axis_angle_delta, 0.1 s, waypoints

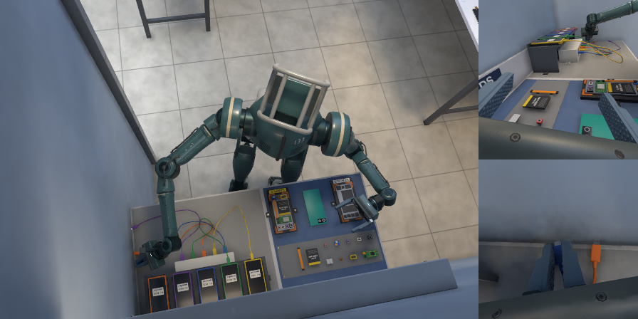R 635 -512 889, 39 -66 -64, -85 -52 2, 11. L 349 320 1000, 55 -83 -7, -80 -50 -35, 110. Base. Camera 690 -162 2515, -33 0 -94, -13 99 5

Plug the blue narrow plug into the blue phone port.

right position: -2.3 3.0 8.0; rotation: 0.02 -0.01 1.00 14.6; gripper: 0.0
left position: 0.0 0.0 0.1
base: 0.0 0.0 0.0
